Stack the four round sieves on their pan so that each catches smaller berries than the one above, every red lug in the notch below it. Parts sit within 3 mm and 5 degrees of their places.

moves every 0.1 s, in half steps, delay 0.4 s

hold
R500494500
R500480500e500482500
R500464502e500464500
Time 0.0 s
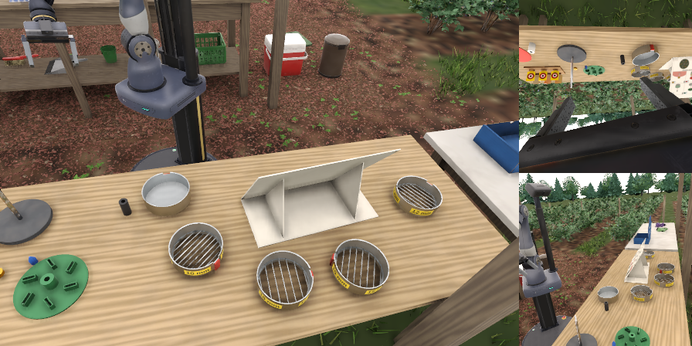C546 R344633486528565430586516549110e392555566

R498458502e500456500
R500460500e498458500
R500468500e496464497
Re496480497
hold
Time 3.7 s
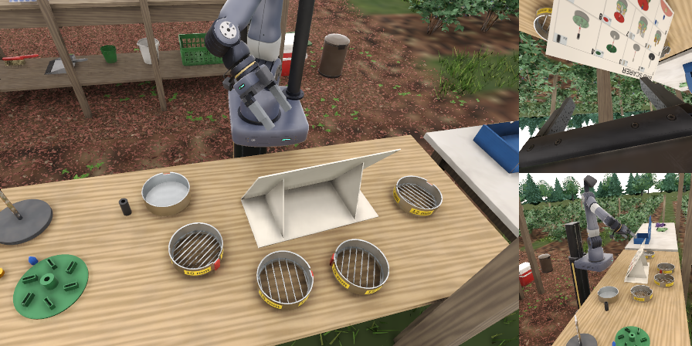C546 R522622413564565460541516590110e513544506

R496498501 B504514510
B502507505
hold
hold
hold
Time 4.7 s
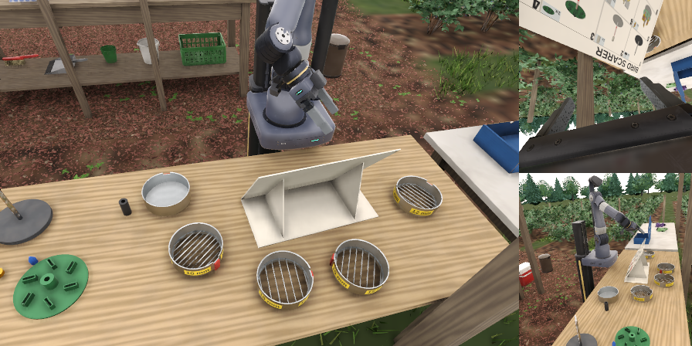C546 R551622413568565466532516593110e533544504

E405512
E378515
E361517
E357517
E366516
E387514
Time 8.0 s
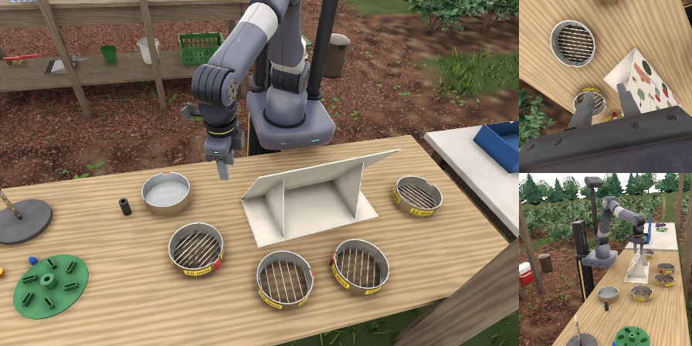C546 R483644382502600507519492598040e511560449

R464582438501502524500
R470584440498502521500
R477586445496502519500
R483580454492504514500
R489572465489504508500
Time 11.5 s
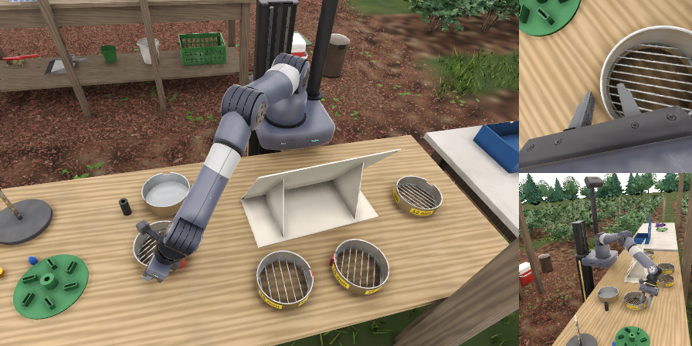C546 R436707353451586509518500598040e495616416

hold
hold
hold
hold
hold
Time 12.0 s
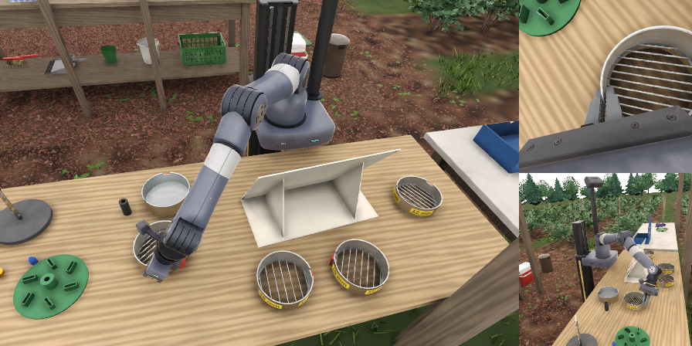C546 R436707353451586509518500598005e495616416

R503478504500498500500
R505458505500492500500
R511452506500482500500
R516460511500472500500
R521466512502466500500
R523470514502466500500
R522474518502466500500
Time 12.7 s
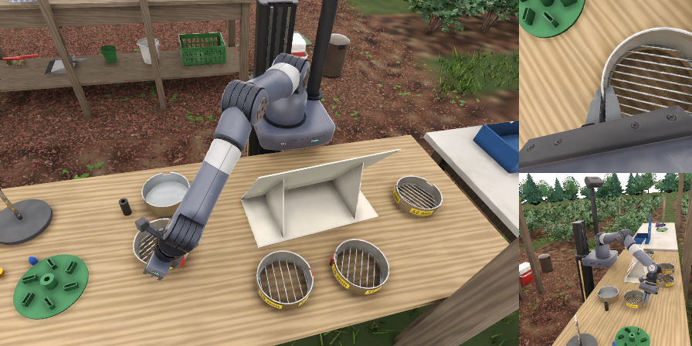C546 R436702353450586506513501599005e496608418

R521474523502464500500
R519476525502464500500
R519478527502464500500
R520480531502464500500
R520482533500464500500
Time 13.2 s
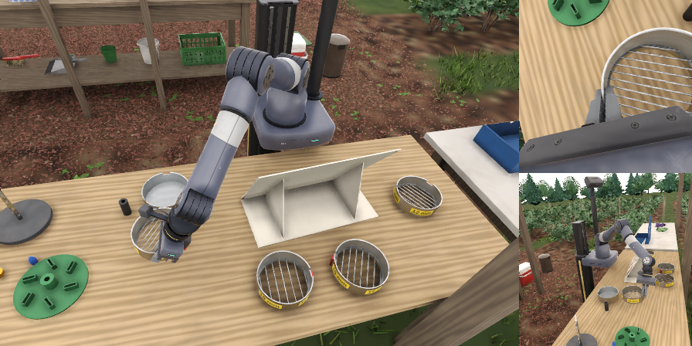C546 R442694357451586490481500598005e498590425

R517484537500464500500
R516486540502466500500
R515488538502466502500
R513490536502468502500
R513492534502472500500
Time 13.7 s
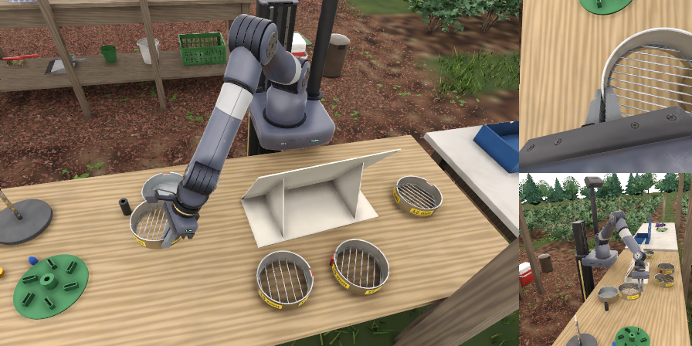C546 R447690363457586475451501587005e499579433

R510492531500476500500
R507494527500478500500
R506496523502480500500
R506496521502482502500
R504494522500484502500
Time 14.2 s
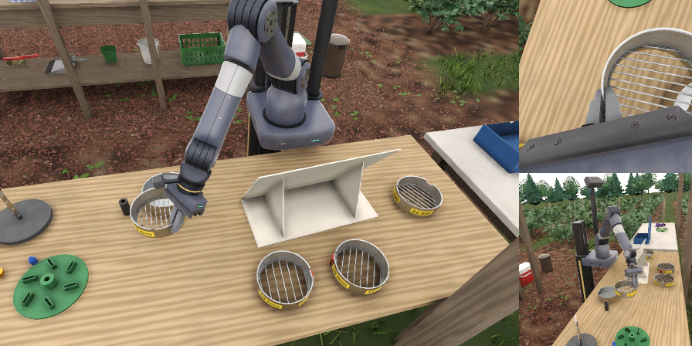C546 R451687373466587463427500568005e498571442

R504496522500484502500
R504496520500484502500
R504496520500486500500
R504496522500486500500
R504498524500484502500
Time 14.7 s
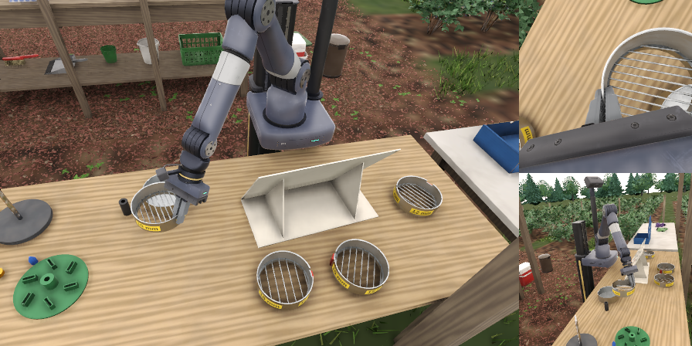C546 R452686380474586457415500553005e496567448

R503498524500482502500
R503498528500480502500
R502496532500476502500
R503496538500472502500
R502498544500468500500
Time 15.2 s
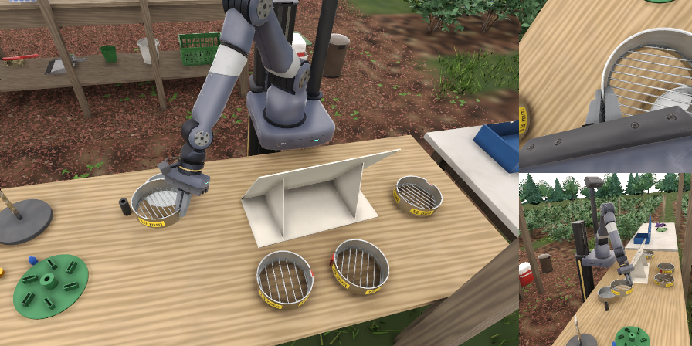C546 R453686385480586454408500540005e494565452

R501498549500466500500
R501500551500464502500
R500500553500464502500
R496500552500464502500
R496500552500464502500
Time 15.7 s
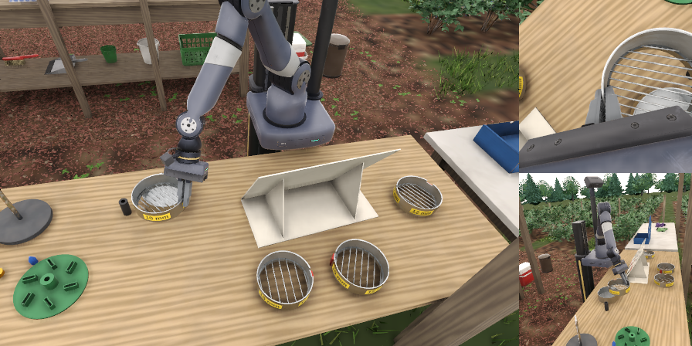C546 R454685395493586450401501515005e490564458

R494502552500464502500
R492502552500464502500
R491504551500464502500
R489506551500464502500
R487504549500466502500
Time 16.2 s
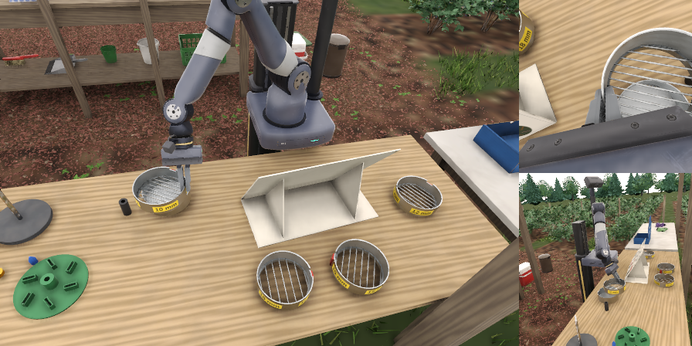C546 R453686409510586450402500480005e484564466

R489504547500470502500
R490506543500474502500
R491510536500482500500
R493510528500490500500
R497506517
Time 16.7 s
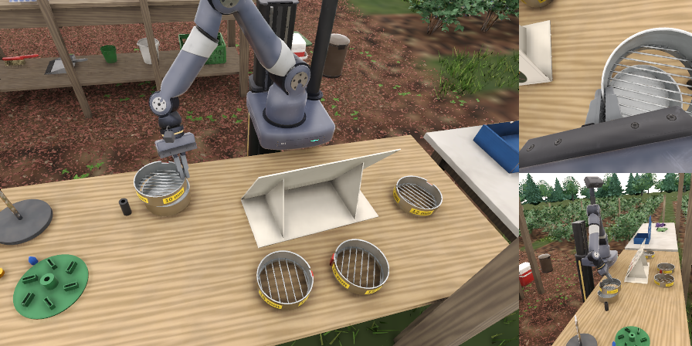C546 R450687423526586456414500449005e477567471

hold
R502498500498500502500
hold
hold
R500498500
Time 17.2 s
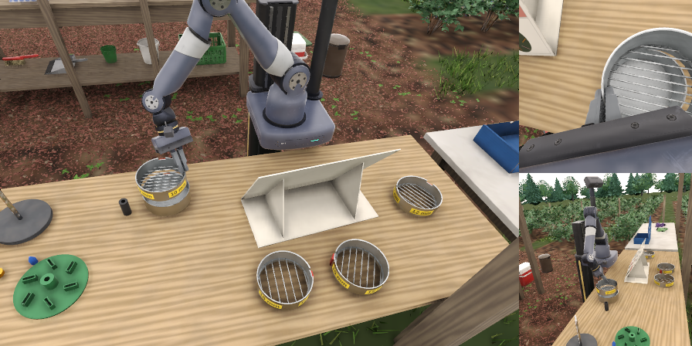C546 R448690430531586460421500439005e473569473

hold
hold
R500500498
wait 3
R506502499
R510506500
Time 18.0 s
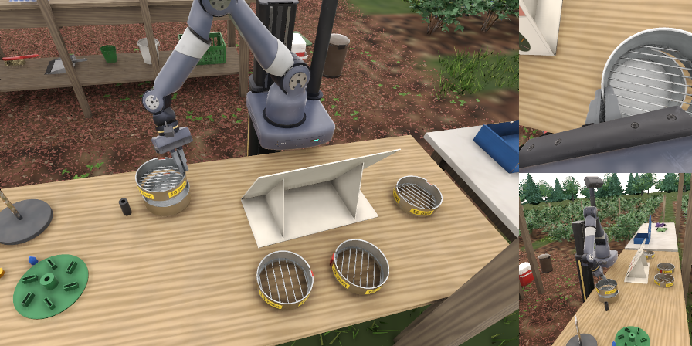C546 R448690430531586460421500439005e473569473

R510508500500498500500
R506508499
R502508500
R502510500
R500512500
R500512500
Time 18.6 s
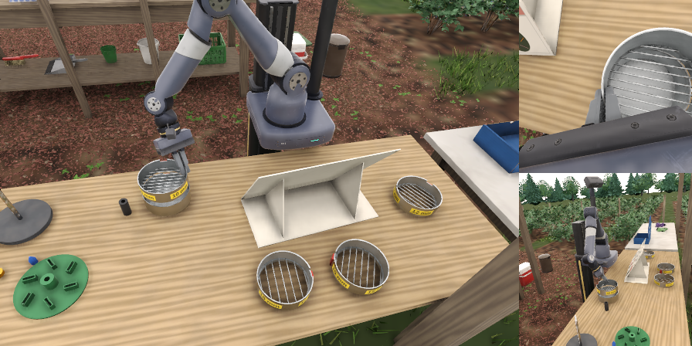C546 R449692430532586460422500438005e473570472

R500510502
R502508502
hold
R500500500
hold
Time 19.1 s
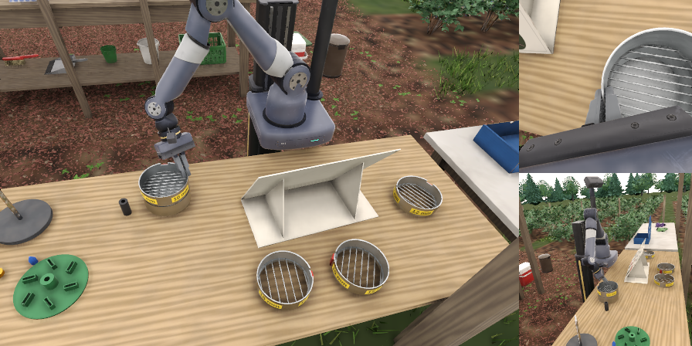C546 R450695429532586460421500438005e471572471

hold
R502500500498500500515
hold
R502500500500500500500
hold
R500496500500500500520
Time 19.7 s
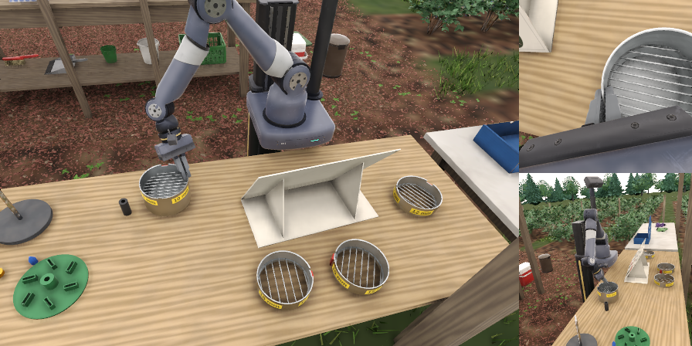C546 R450696430531586460421500438005e470573471

R501480504
R503460506
R525444503
R549436499500502500500
R574440492500506500500
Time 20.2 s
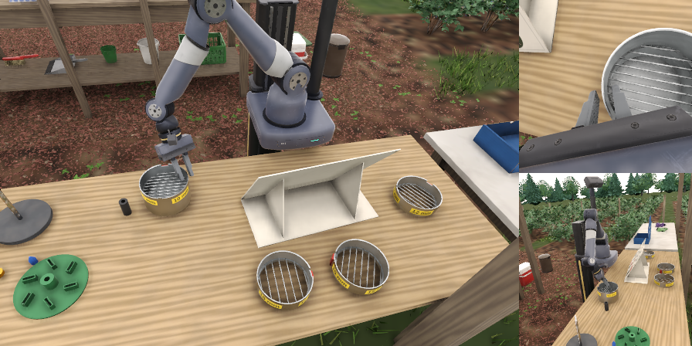C546 R450696429532586460421500438028e470573471

R589448487500510500500
R595454484500514500500
R597458486500516500500
R597462488500516500500
R599462487500518500500
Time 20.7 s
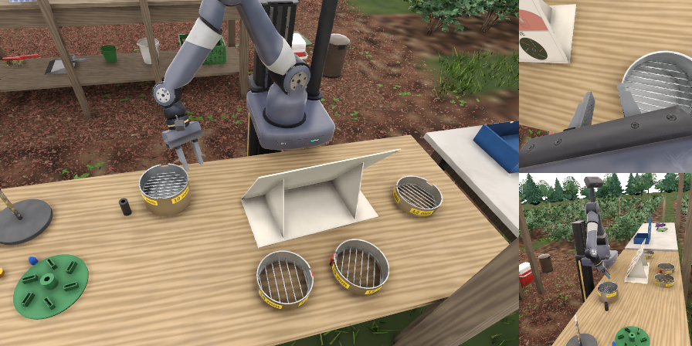C546 R461681429530586459419500441040e488558475

R598464490500518498500
R600466491500516498500
R599466495500516498500
R597468498500518500500
R592472501500516500500
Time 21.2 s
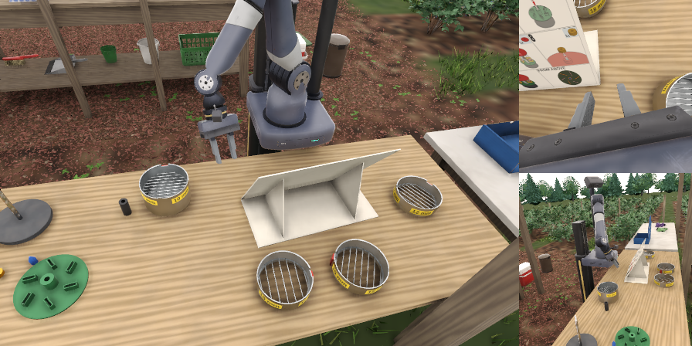C546 R488670425522587455411499455040e513547482

R582474503500514498500
R568478505500512498500
R560482507500510498500
R552486506500508498500
R546488506500508498500
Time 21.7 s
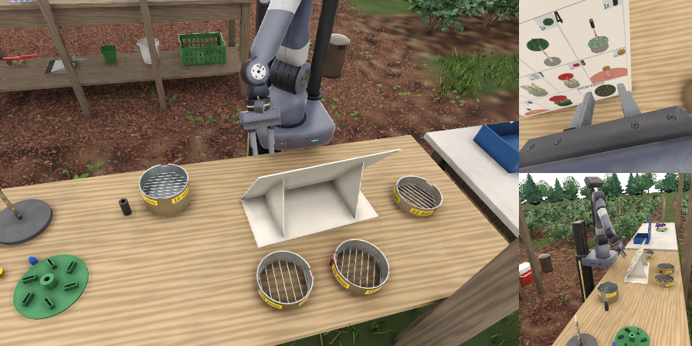C546 R513662424515587453405499468040e530544496

R542490506502508500500
R538490507502508500500
R536490507500506498500
R534492508500506498500
R532494506500506500500
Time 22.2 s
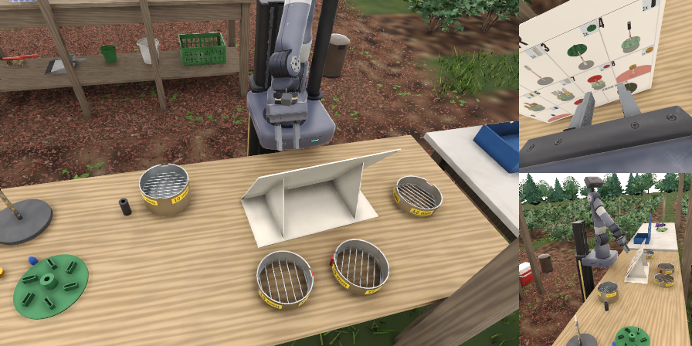C546 R529657426511586451403499478040e534545511

R532494506500506500500
R532494508500508498500
R532494508502508498500
R534494508502506500500
R536494509500506500500
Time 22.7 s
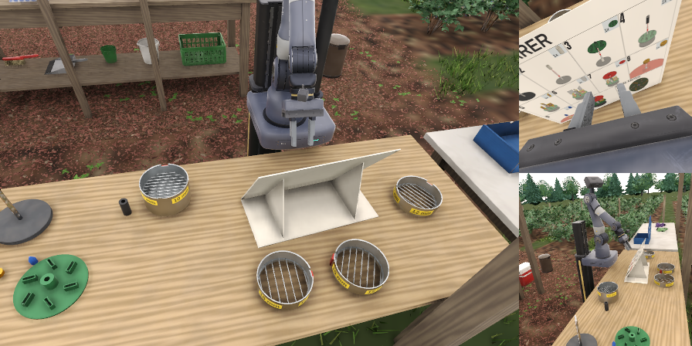C546 R539655428508587451401499483040e530546518

R539494511500508498500
R543496510500508498500
R547498511502508500500
R552498515502510500500
R558498517500512498500
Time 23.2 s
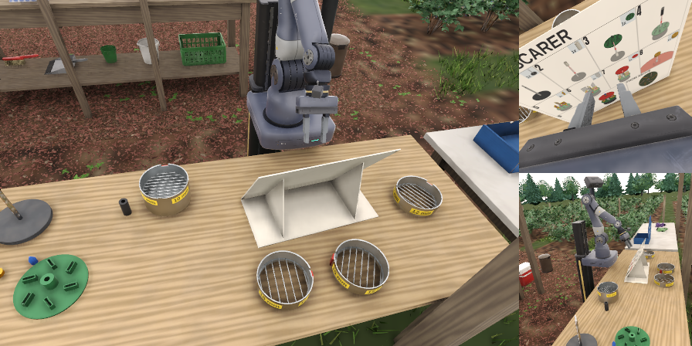C546 R549653431504587450401499490040e522546519

R565502518500512498500
R577506520502514498500
R588512522502516498500
R594520521502516498500
R597528518502516500500
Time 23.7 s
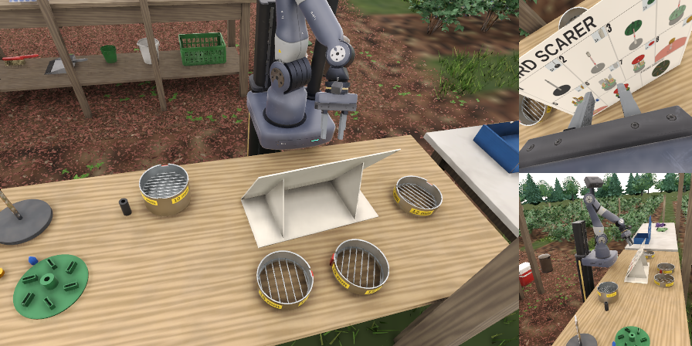C546 R564653435500587450400499499040e521545508

R596536512500518500500
R593544509500518498500
R590550503502518498500
R586554500502518498500
R583558498502516498500
